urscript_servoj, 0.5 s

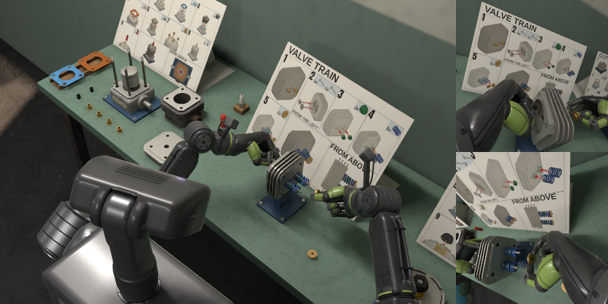R joints 62 26 -53 81 82 -68 78, 556 3 105, -32 84 -44, 80 -1 -60, 10, tips 17 29 107, 18 64 108, 7 44 68, -10 42 60, -22 40 55. L joints 30 16 -4 102 48 -73 45, 576 123 116, 13 -82 -56, -99 -16 1, 0, tips 21 -44 80, 17 -50 125, 6 -44 74, -10 -40 66, -22 -39 60. Torso joints 374. Base. Camera -231 -403 1127, 53 46 -71, 65 -76 0
servoj([1.0884, 0.4575, -0.9291, 1.4179, 1.4297, -1.1857, 1.3620]) # right
rq_move(229) # right
set_thumb([0.017, 0.029, 0.107]) # right
set_index([0.018, 0.064, 0.108]) # right
set_middle([0.007, 0.044, 0.068]) # right
set_ring([-0.010, 0.042, 0.060]) # right
set_little([-0.022, 0.040, 0.055]) # right
servoj([0.5291, 0.2737, -0.0673, 1.7866, 0.8340, -1.2722, 0.7889]) # left
rq_move(255) # left
set_thumb([0.021, -0.044, 0.080]) # left
set_index([0.017, -0.050, 0.125]) # left
set_middle([0.006, -0.044, 0.074]) # left
set_ring([-0.010, -0.040, 0.066]) # left
set_little([-0.022, -0.039, 0.060]) # left
set_torso([0.374])
set_base([0.000, 0.000, 0.0000])

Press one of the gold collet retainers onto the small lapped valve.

servoj([1.0281, 0.4438, -0.8807, 1.4228, 1.4427, -1.1254, 1.6282]) # right
rq_move(235) # right
set_thumb([0.017, 0.030, 0.106]) # right
set_index([0.018, 0.062, 0.107]) # right
set_ring([-0.010, 0.041, 0.059]) # right
set_little([-0.021, 0.040, 0.055]) # right
servoj([0.5290, 0.2730, -0.0684, 1.7867, 0.8336, -1.2716, 0.7891]) # left
set_index([0.017, -0.054, 0.126]) # left
set_ring([-0.010, -0.040, 0.067]) # left
set_base([0.000, 0.000, -0.0004])
